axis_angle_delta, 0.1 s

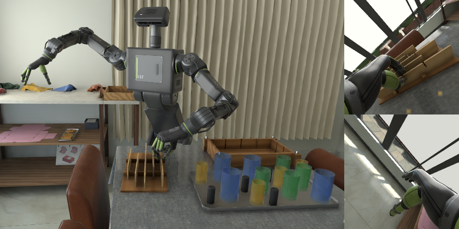R 355 -525 1007, 0 0 -100, 78 -63 0, 96, tips 15 -12 123, 21 106 124, 4 106 125, -13 107 122, -28 104 102. L 537 278 808, 12 -23 -97, -42 87 -26, 9, tips 15 -35 124, 24 -59 126, 6 -59 125, -10 -40 66, -22 -39 59. Base. Camera 1454 669 1219, -91 -35 -24, -37 93 4

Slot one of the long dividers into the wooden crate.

right rotation: 0.89 -0.03 -0.45 0.1; thumb: 0.0 0.0 0.0
left position: 0.0 0.0 0.0; rotation: 0.61 -0.55 0.58 0.1; gripper: 0.1; thumb: 0.1 -0.8 -0.2; index: -0.1 0.4 -0.1; middle: -0.1 0.4 -0.2; ring: 0.0 0.0 0.0; little: 0.0 0.0 0.0
base: 0.0 0.0 0.0
